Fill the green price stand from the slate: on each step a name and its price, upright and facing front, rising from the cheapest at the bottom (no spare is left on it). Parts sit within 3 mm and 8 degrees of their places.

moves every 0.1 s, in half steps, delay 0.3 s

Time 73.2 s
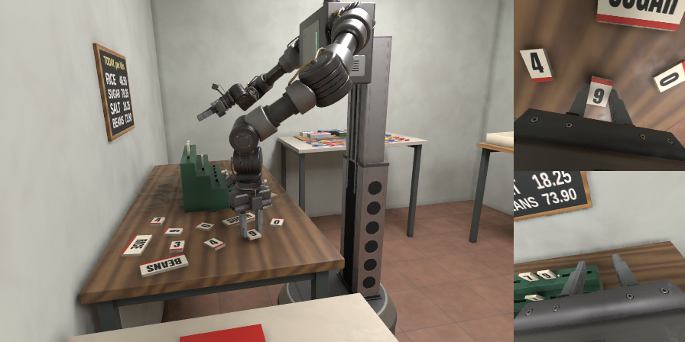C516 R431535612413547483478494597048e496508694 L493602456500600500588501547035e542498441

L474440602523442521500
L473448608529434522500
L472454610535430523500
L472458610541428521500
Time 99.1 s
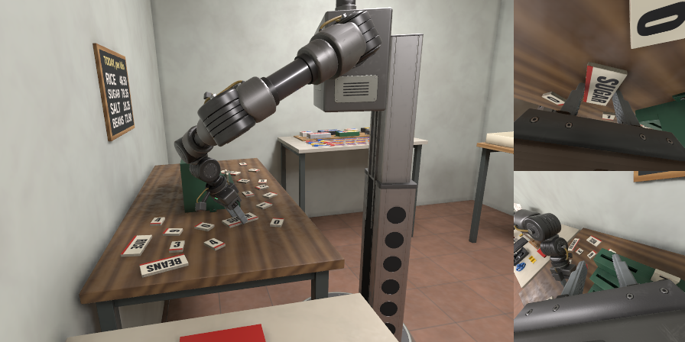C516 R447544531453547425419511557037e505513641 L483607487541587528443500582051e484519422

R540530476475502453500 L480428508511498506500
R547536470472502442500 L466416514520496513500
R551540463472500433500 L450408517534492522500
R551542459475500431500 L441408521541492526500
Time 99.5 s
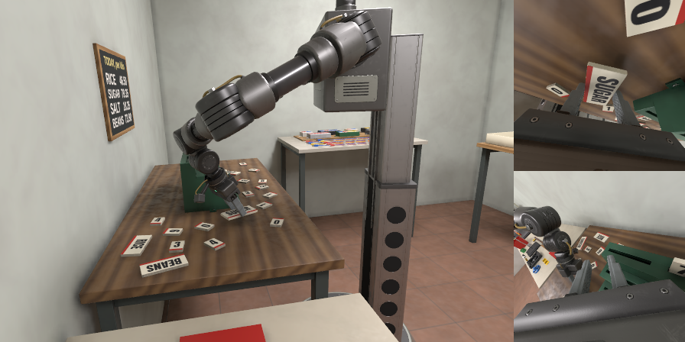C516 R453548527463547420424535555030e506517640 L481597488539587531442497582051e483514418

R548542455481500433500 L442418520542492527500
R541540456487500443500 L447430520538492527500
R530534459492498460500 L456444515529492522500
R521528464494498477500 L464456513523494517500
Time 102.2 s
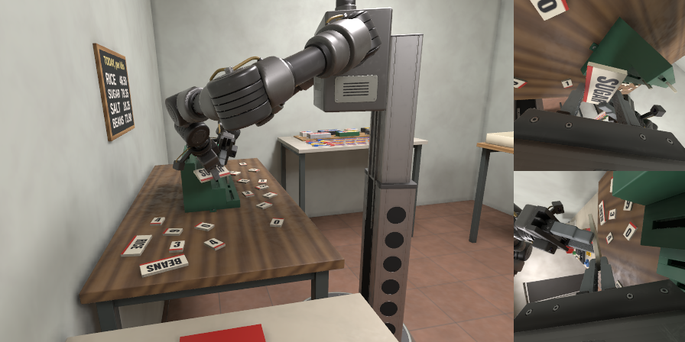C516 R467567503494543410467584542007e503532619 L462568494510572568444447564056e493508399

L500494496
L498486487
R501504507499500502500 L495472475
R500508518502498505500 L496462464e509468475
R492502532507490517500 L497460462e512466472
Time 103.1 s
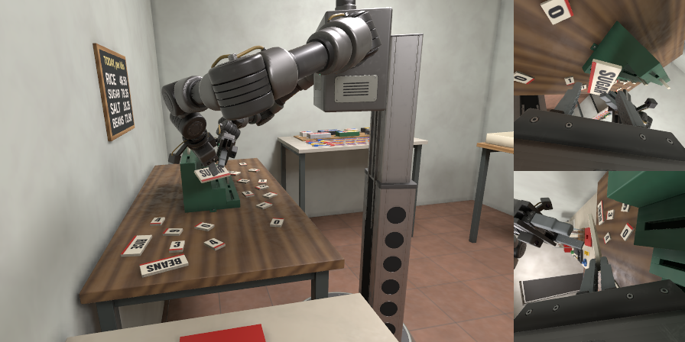C516 R466567507494545411458580543007e502528623 L461560487510572568444447564062e495501393

R451452555527458561500
R446448555528454562500
R444452554528452562500
R442456551528452560500e471400496
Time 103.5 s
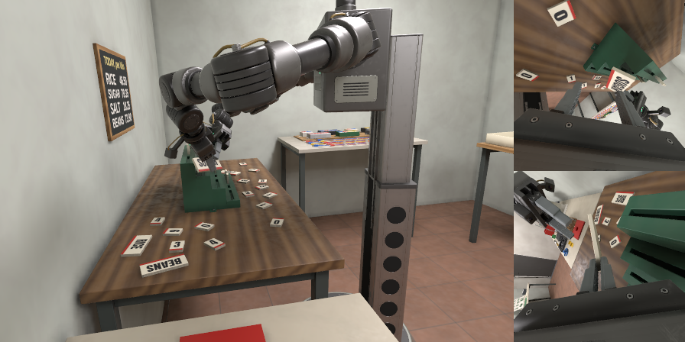C516 R458560518496556417422550538007e495511627 L460557484510573568444447564062e496500391

R443462549525454556500e475410491
R446470546522456548500
R451482542521462542500
R459502531517470532500
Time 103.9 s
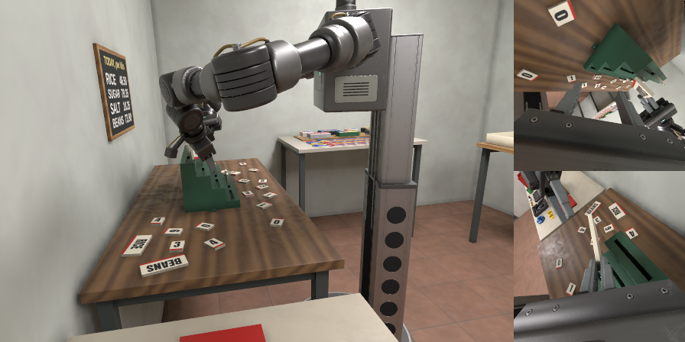C516 R447551529495569428401506513007e489492627 L460557484510572568444447564062e496499391

R467514519511478522500
R479518509507488513500
R489516503
hold
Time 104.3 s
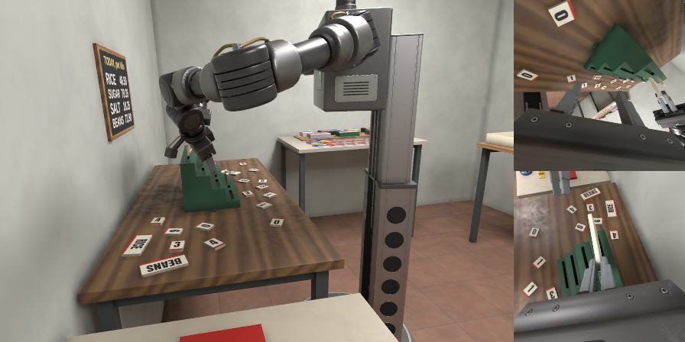C516 R437549537492577436403479486007e486483624 L461557484510573568444447564062e496499391

hold
R502500501
hold
hold
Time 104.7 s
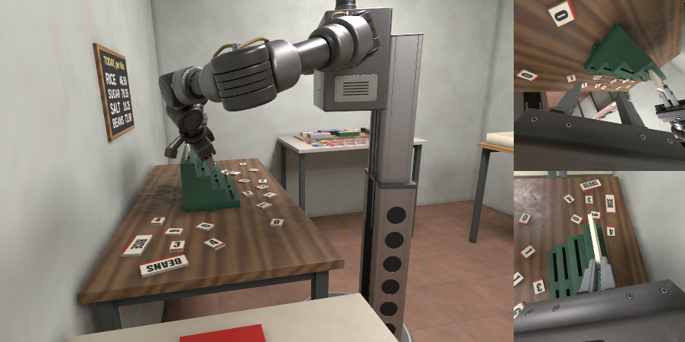C516 R435551537491578437405476483007e486484623 L460557484510572568444447564062e496499391

R500500500
R501506498
R504510497
R505510498
R506506497
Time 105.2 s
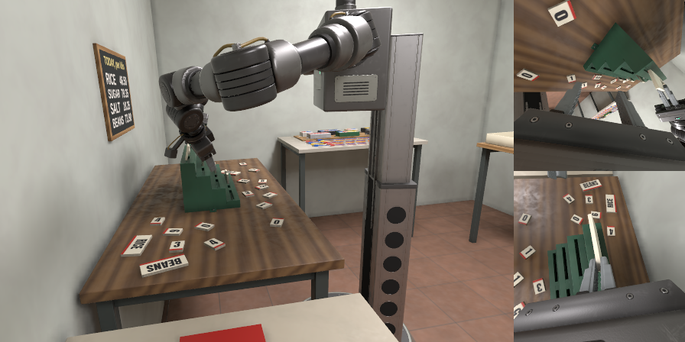C516 R435552537491577437405476483007e486484623 L460557484510572568444447564062e496499391

R505506494501500498500
R504506493502500496500
R500506496500500491500 L500500500
R497504496500498487500
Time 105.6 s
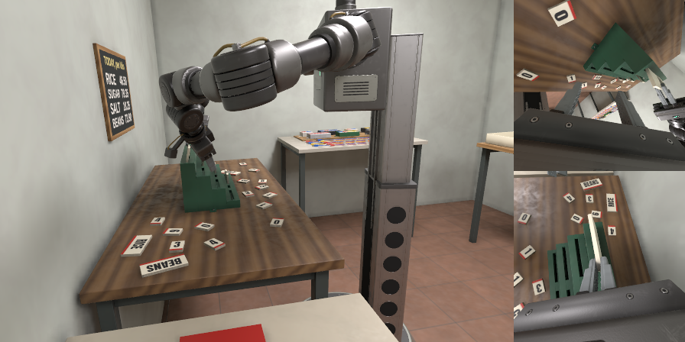C516 R436554537492577437404476483007e486485622 L460557484510572568444447564062e496499391

R496506495500498482500
R496506495500498482500
R495506497499500484500
R496506498498500483500
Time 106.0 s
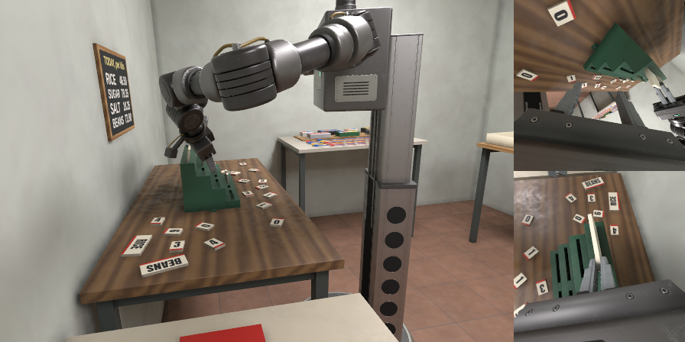C516 R435555536497578438403483482007e484484618 L460557484510573568444447564062e496499391

R496506498497500485500
R496506498498500487500
R498506499497500492510
R498504499498500495508
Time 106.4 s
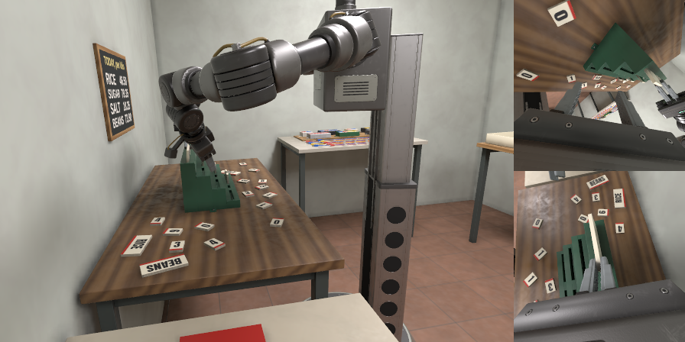C516 R434556536507578438402495482007e482484611 L460557484510573568444447564062e496499391

hold
hold
hold
hold
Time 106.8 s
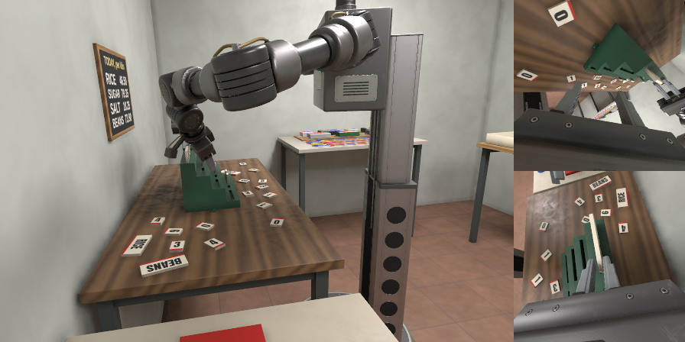C516 R434557536512577437402500482015e481485608 L460557484510573568444447564062e496499391

hold
hold
hold
hold
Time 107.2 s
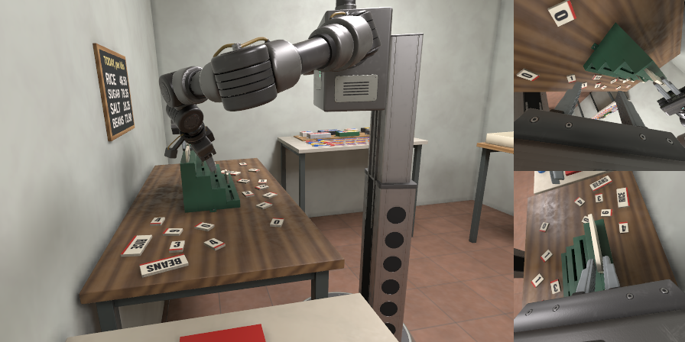C516 R434557536512577437402500482015e481485608 L460557484510573568444447564062e496499391

hold
hold
hold
hold
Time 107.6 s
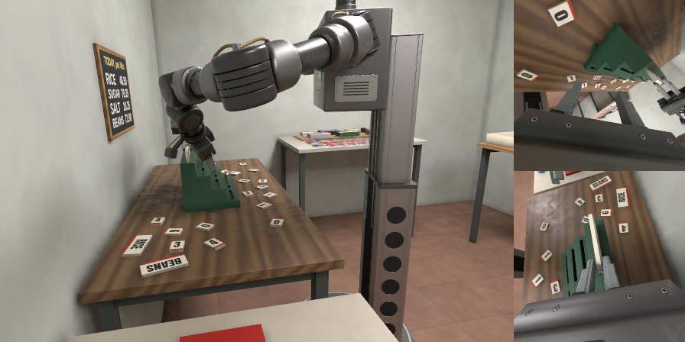C516 R434557536512577437402500482015e481485608 L460557484510572568444447564062e496499391

hold
hold
R502490501 L497504492499500502500
R502478501 L497510480495500504500
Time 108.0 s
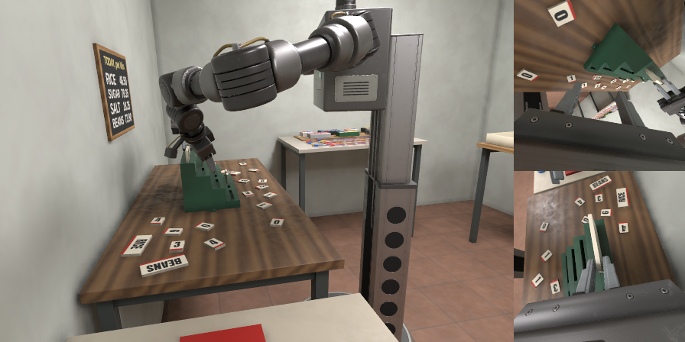C516 R434557536512577437402500482015e481485608 L460557484510572568444447564062e496499391

R504456502 L492520460485498510500
R512442502500504496500 L488530444475496518500
R533438510496520478500 L483542424464496526500
R553448519492536455500 L479550410454494532500
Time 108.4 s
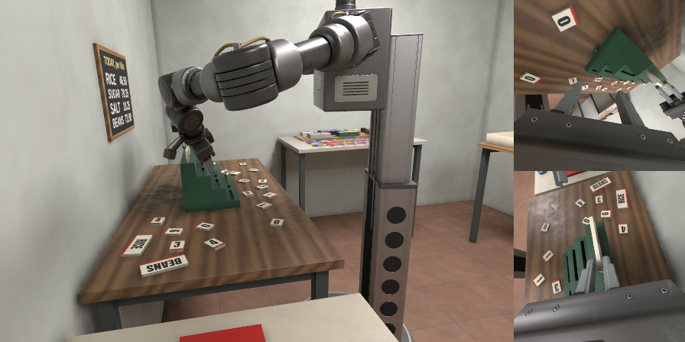C516 R434553536512577437402500482015e481482610 L459560480507576565446448566062e497499390

R567462524489544440500 L477556402447496536500
R568474522490546434515 L475560397442496537500
R562486515491542435500 L477564393441496535500
R555494506494534443500 L478564396442496533500
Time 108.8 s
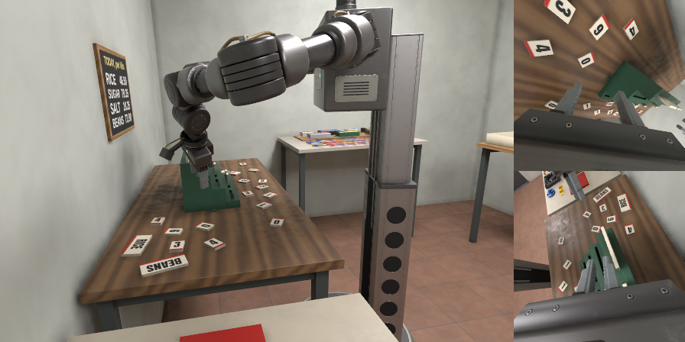C516 R443542539516570431403525503015e485483621 L455569463487591540453459578062e500497387

R548502498496526455500 L480568397444496529500
R540506492497518467500 L482574400446496526500e494532515
R528510490499510481500 L486576414456496520500
R515510490 L490570434469496516500
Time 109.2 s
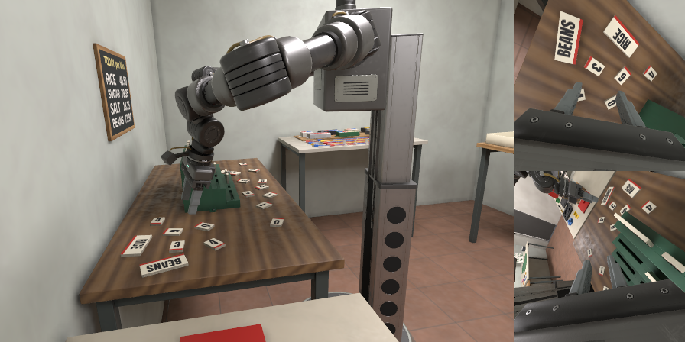C516 R455540541523559422424561523030e491493631 L450582442465594502458482589062e501500387

R506504492 L495560454482498509500
R503502495 L499550472
L500534487
L501522494
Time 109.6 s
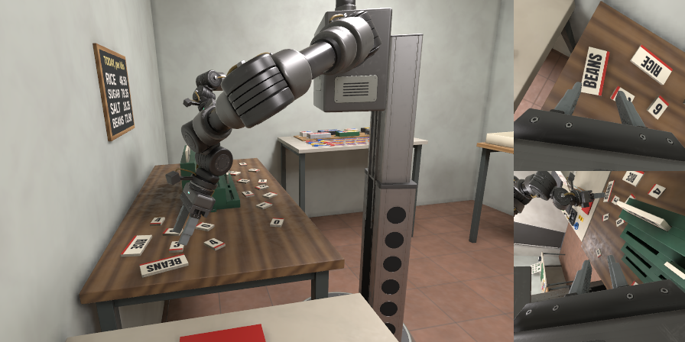C516 R458542539525556421431567526030e493497632 L448597427455587479457499590062e502507388

hold
hold
hold
L501512503500498500500
